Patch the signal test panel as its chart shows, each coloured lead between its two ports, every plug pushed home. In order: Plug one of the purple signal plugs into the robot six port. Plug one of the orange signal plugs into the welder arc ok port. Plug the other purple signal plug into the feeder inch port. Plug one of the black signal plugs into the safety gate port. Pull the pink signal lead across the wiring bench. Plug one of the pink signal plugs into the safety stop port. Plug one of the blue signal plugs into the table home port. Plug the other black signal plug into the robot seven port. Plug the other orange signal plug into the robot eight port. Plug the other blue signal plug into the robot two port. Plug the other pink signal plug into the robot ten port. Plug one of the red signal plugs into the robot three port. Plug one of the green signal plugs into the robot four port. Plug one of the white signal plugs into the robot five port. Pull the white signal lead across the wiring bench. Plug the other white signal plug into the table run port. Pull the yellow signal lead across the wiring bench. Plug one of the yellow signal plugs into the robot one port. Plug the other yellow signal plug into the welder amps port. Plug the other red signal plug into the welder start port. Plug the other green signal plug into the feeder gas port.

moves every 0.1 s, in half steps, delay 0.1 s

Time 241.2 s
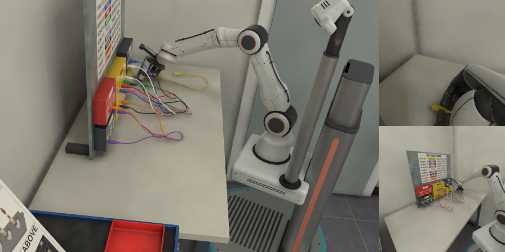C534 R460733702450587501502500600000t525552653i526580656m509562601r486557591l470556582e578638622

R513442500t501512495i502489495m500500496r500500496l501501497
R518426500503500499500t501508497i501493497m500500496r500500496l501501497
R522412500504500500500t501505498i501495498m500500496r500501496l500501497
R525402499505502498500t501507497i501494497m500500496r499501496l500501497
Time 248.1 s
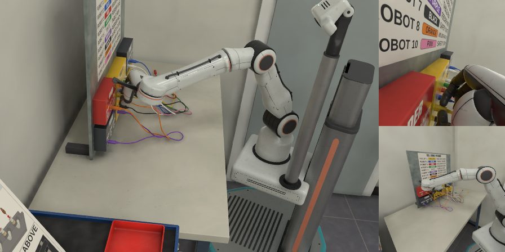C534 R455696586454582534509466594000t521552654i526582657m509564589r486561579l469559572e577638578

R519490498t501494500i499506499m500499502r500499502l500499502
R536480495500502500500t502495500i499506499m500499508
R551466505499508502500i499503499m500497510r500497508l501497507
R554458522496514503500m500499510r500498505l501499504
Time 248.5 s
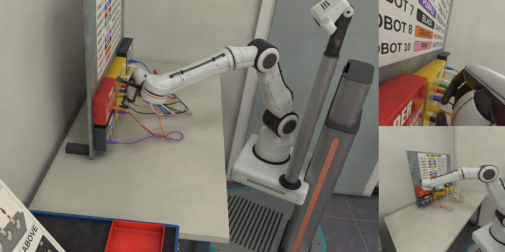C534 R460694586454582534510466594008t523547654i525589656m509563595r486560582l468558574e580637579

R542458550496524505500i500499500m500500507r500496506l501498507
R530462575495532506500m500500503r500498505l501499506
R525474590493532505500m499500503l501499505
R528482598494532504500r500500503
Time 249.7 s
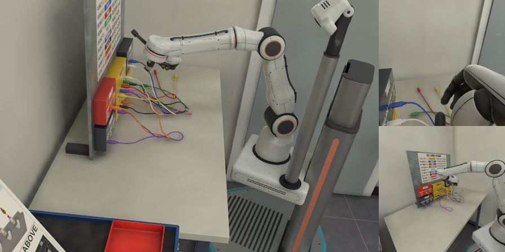C534 R483683640468582548563481575007t525546655i525588657m508561605r486557594l470555585e588631595

R533498596496524505500
R533498596497524505500
R536500600498526504500
R535504597496526503500
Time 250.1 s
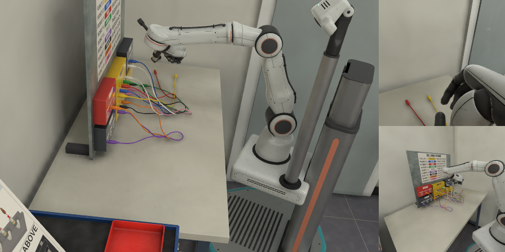C534 R490684662474583550576486563007t525546655i525588657m508561605r486557594l470555585e588631600

R533514596496526505500
R530522593497528505500
R530536588497530505500
R529550581495532506500
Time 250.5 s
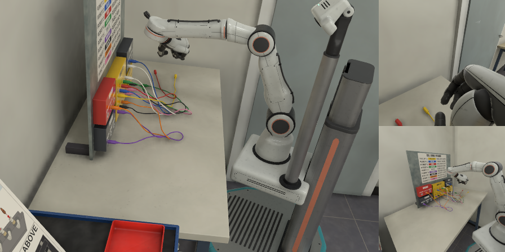C534 R498688683482584551588491546007t525546655i525588657m508561605r486557594l470555585e583633607

R525566568495532506500
R519578556496530507500
R516588545497530505500
R514588540496528505500
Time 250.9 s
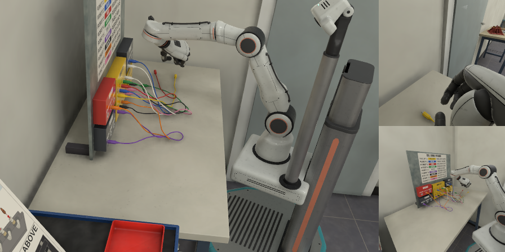C534 R503704697490585551597497524007t525546655i525588657m508561605r486557594l470555585e575638615

R509582536496520505500
R507572532498512504500
R504556524499506502500
R501540516
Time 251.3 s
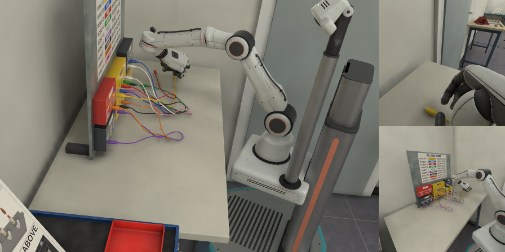C534 R505722705496586551600499510007t525546655i525588657m508561605r486557594l470555585e567646623

R503518508
hold
hold
hold
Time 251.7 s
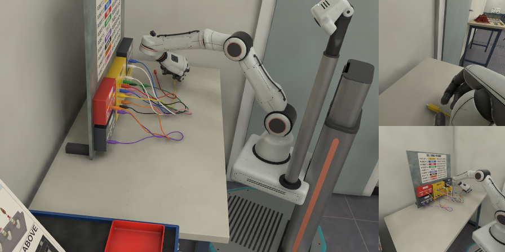C534 R505725706495586551600500510007t525546655i525588657m508561605r486557594l470555585e565648624

hold
R503502504
R504504506
R505506507497498501500
R505506507
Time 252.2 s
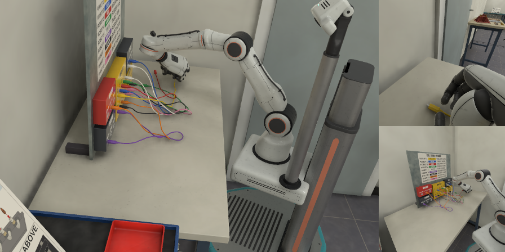C534 R505726707495586550600500510007t525546655i525588657m508561605r486557594l470555585e565648624

R507504508
R506504505500498500500
R505504507
R505506507
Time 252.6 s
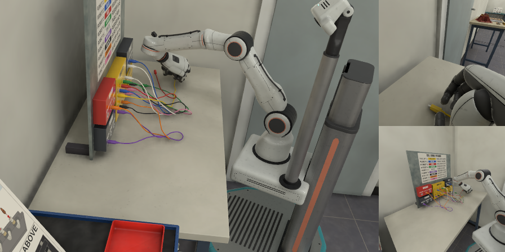C534 R506728709495587549599500511007t525546655i525588657m508561605r486557594l470555585e566647625

R506508505
R505506504499498502500
R505506504
R503506504
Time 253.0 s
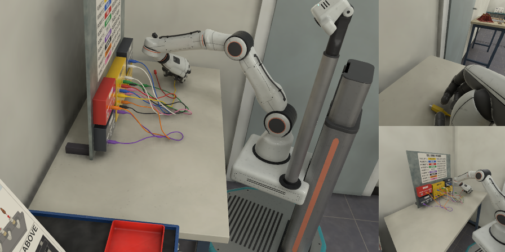C534 R506730710494587549599500512007t525546655i525588657m508561605r486557594l470555585e567647626

R501508503
R501508503
R501506503
R502506501
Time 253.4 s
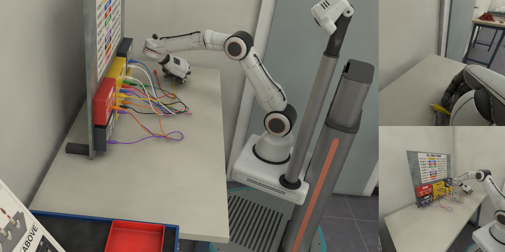C534 R507732711493587549599501512007t525546655i525588657m508561605r486557594l470555585e566648626

R503504499
R503504499
R503506499
R502498501t499499500i500499500
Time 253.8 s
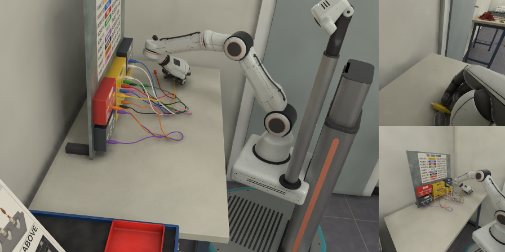C534 R507733711493587549599501513007t525546655i525588656m508561605r486557594l470555585e566648626

Rt499499500
hold
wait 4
R501500498t500505500i500495500
hold
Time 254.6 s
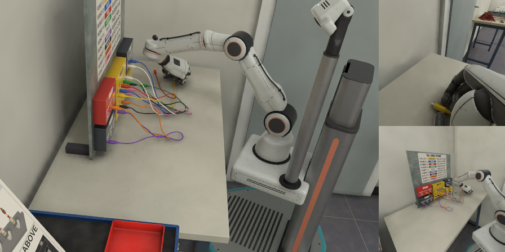C534 R507733711493587549599501512008t524546655i525588657m508561605r486557594l470555585e566648626

R503502499i500495500
Rt500503500i501495500
R502502501i501495500
Rt500498500i500499500
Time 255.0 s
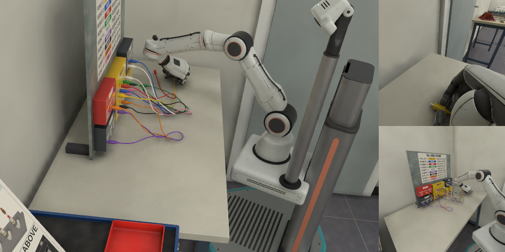C534 R507733711493587549599501513000t525551655i526582657m508561605r486557594l470555585e566648626

R502504501t500503498i500495497m500501498r500501498l500500498
R503500499t501509495i501491494m501500496r500500496l501500496
R503486495t501513494i502487493m500500495r500500496
R503464490t501510496i502490495m500500495r500500496l501501496
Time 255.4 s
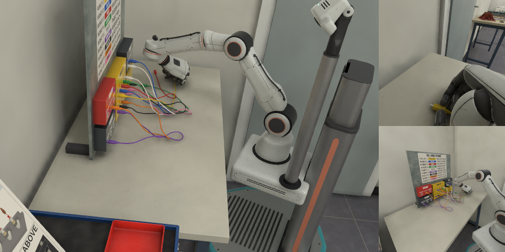C534 R507733711493587549599501512000t525552653i526580655m509562602r486557591l470555582e566648626

R501442485500494500500t501507498i501494498m500500496r500500496l501501496
R498426477499490502500t501505498i501495498m500500496r500501496
R496412467496484503500m500500496r500501496l500501497
R494404462495478502500t501507497i501493496m500500496r500501496l500501497
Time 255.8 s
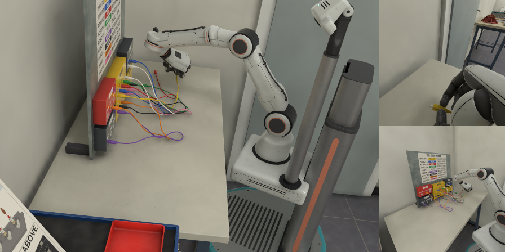C534 R506719706490587548598502518000t524552653i526580656m509562596r486557586l470557577e570643623

R492402458496474503500t502509497i502491496m500500496r500501496l500501497
R491404455496474503500t502510496i502490495m500501496l500501497
R487414445495474502500t502511495i502489494r499502498
R484422432494472504500t502513494i502487493m500502498r499502498l500501498
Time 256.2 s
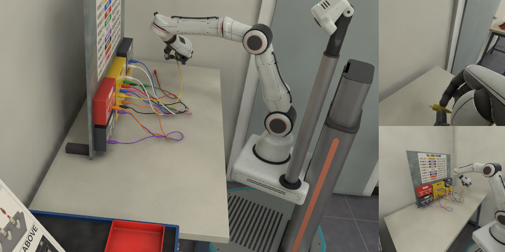C534 R503698696479588542593504537000t524552654i526580656m509563590r486558581l469558573e581635615

R481440420496472505500l500501499
R481452411496472505500t502514494r500502499
R478468404494472504500
R477478402494474504500
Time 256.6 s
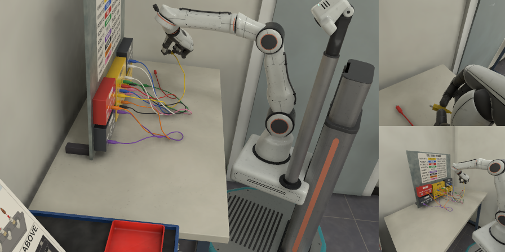C534 R498686677469589533582509556000t524553654i526580656m509564589r486561580l469559572e591630608

R476490399494476504500
R476494399496476505500
R478500400494476504500
R476500399494476504500
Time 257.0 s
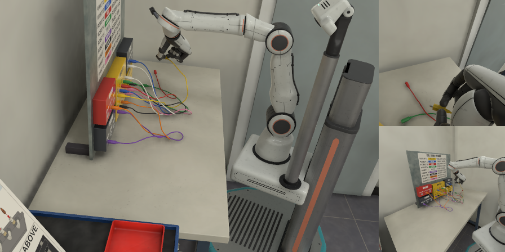C534 R491684654461589523570512570000t524553654i526580656m509564589r486561580l469559572e598627602

R475500401494478504500
R475500401494478504500
R476500399494476504500t502512495i502488494
R476500399494474504500t503513494i503487493
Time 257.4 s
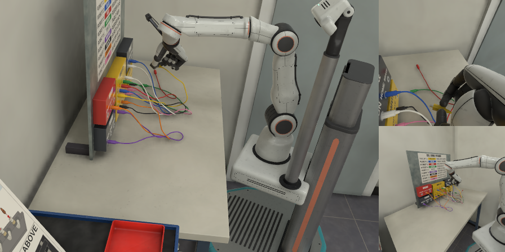C534 R485684632456589514557516581000t524553654i526580656m509564589r486561580l469559572e601627599

R476500399494474504500t503514494i503486493
R475498401494476504500
R475498401492476503500
R475500401492476503500
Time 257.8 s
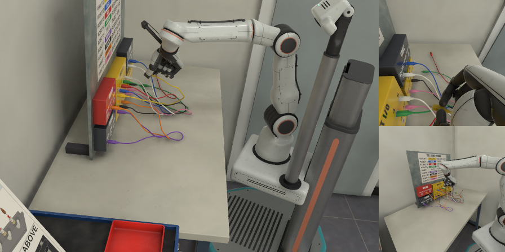C534 R479684609453588502541519589000t525553654i527580657m509564589r486561580l469559572e601627596

R475500401494476504500
R474500403493476505500
R473500400493474505500
R472504402494476504500
